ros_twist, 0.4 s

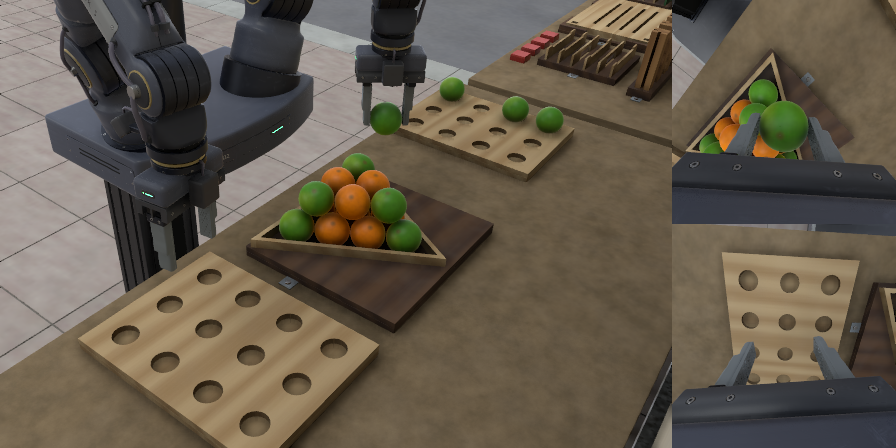R 400 -362 168, 0 0 -100, -15 99 0, 70. L 397 94 173, 0 1 -100, 76 65 1, 56. Base. Camera 952 -806 701, -48 66 -58, 79 61 3

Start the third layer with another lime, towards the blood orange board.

right_twist: {linear: {x: 0.000, y: -0.001, z: 0.000}, angular: {x: 0.00, y: 0.00, z: 0.00}}
right_gripper: {position: 0.069}
left_twist: {linear: {x: 0.011, y: -0.235, z: 0.029}, angular: {x: 0.00, y: 0.00, z: 0.00}}
left_gripper: {position: 0.053}
cmd_vel: {linear: {x: 0.000, y: 0.000}, angular: {z: 0.000}}
